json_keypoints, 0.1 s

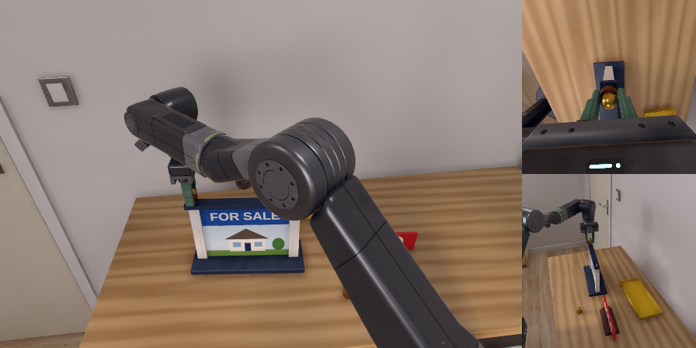R 586 456 222, 0 0 -100, 100 -1 0, 29. Camera -43 293 682, 84 -1 -54, -3 -100 -3
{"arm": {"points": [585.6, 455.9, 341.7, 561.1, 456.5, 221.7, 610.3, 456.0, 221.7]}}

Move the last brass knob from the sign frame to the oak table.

{"arm": {"points": [585.8, 455.4, 342.3, 576.1, 451.1, 222.3, 595.1, 460.2, 222.3]}}
